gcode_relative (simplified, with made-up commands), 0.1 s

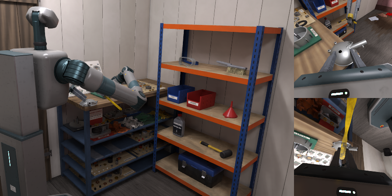R 608 29 960, -16 69 -71, -97 -24 0, 21. L 558 189 906, 48 -60 -65, -78 -62 0, 58. Base. Camera -822 -1152 1470, 84 47 -28, 50 -86 4

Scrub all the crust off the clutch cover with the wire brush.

T1 G91 G1 X-2.0 Y8.4 Z-0.9 A-1.4 B0.3 C-2.5 S0.3
T2 G91 G1 X0.0 Y0.0 Z0.0 A0.0 B0.0 C0.0 S57.5
